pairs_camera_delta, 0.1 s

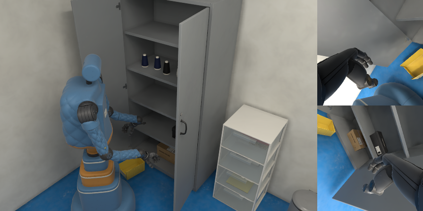R -41 472 2211, 37 85 37, 38 -50 78, 48, tips 17 15 123, 26 79 125, 6 79 124, -15 79 121. L -287 261 2575, -28 91 29, 64 41 -65, 47, tips 17 -15 123, 26 -79 125, 6 -79 124, -15 -79 121. Camera 2194, -1 -84 -54

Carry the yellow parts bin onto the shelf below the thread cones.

R: position x=+0 y=+3 z=+2 thumb thumb_x=+0 thumb_y=+0 thumb_z=+0 index index_x=+0 index_y=+0 index_z=+0 middle middle_x=+0 middle_y=+0 middle_z=+0 ring ring_x=+0 ring_y=+0 ring_z=+0 | L: position x=+0 y=+3 z=+2 thumb thumb_x=+0 thumb_y=+0 thumb_z=+0 index index_x=+0 index_y=+0 index_z=+0 middle middle_x=+0 middle_y=+0 middle_z=+0 ring ring_x=+0 ring_y=+0 ring_z=+0
